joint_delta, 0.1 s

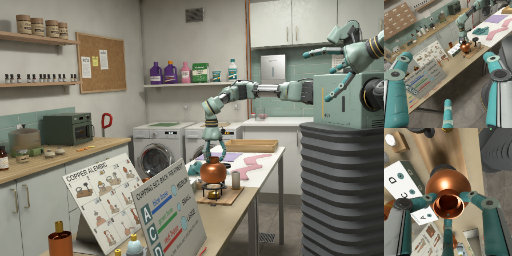R joints 99 60 -111 100 118 -91 -25, 481 -371 205, 0 0 -100, -2 100 0, 51, tips 0 -32 145, 30 16 146, -30 18 146. L joints 54 60 9 120 -95 108 -117, 373 262 570, 40 -82 -40, -86 -48 14, 142, tips 0 82 147, 71 -41 147, -71 -41 147. Torso joints 484. Base. Camera 1148 1219 569, -34 -93 -13, -94 34 -4

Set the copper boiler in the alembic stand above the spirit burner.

R494525500496495501491485t500531485i460478475m540479475 L499500501499500500499500 B500500500
